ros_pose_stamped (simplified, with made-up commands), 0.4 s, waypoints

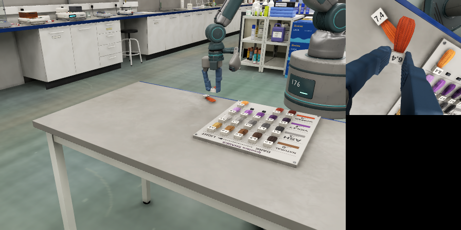R 552 -121 70, -5 6 -100, -66 75 8, 25. Base. Camera 1277 928 478, -40 -83 -39, -90 43 0
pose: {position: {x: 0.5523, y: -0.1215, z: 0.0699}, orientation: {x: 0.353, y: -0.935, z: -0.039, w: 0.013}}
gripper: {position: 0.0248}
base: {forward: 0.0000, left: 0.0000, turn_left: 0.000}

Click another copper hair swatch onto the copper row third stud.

pose: {position: {x: 0.4843, y: 0.0061, z: 0.0700}, orientation: {x: 0.306, y: -0.951, z: -0.048, w: 0.009}}
gripper: {position: 0.0000}
